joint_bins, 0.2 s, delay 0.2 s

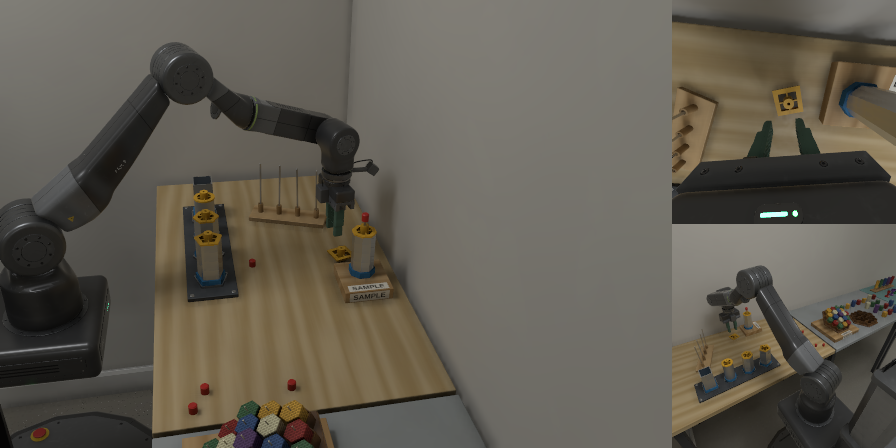R joints -17 55 54 0 71 6, 698 130 882, -1 0 -100, 19 -98 0, 32. Torso joints 410. Base. Camera 391 -1177 1672, 20 84 -50, 98 -21 4

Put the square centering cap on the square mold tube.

128 131 127 128 126 128 75 128 128 128 128
